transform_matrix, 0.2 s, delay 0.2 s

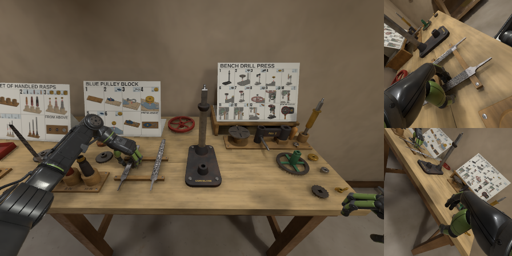R 270 -420 116, 22 12 -97, 84 48 25, 48, tips 15 16 124, 24 78 125, 6 79 125, -10 41 65, -21 39 60. L 563 263 14, 0 0 -100, 3 100 0, 37, tips 15 -21 124, 24 -72 125, 7 -73 125, -10 -40 66, -21 -39 60. Base. Camera 109 -2 516, 82 -1 -57, -2 -100 0
right matrix: -0.498 0.840 0.216 0.270 0.867 0.483 0.125 -0.420 0.000 0.249 -0.968 0.116; gripper: 0.048; thumb: 0.015 0.016 0.124; index: 0.024 0.078 0.125; middle: 0.006 0.079 0.125; ring: -0.010 0.041 0.065; little: -0.021 0.039 0.060
left matrix: -1.000 0.031 0.002 0.563 0.031 1.000 0.000 0.263 -0.002 0.000 -1.000 0.014; gripper: 0.037; thumb: 0.015 -0.021 0.124; index: 0.024 -0.072 0.125; middle: 0.007 -0.073 0.125; ring: -0.010 -0.040 0.066; little: -0.021 -0.039 0.060
base: 0.000 0.000 0.000

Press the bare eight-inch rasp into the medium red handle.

right matrix: -0.498 0.839 0.217 0.270 0.867 0.483 0.123 -0.420 -0.001 0.249 -0.968 0.117; little: -0.021 0.039 0.059
left matrix: -1.000 0.031 0.002 0.564 0.031 1.000 0.000 0.262 -0.002 0.000 -1.000 0.021; little: -0.021 -0.039 0.059
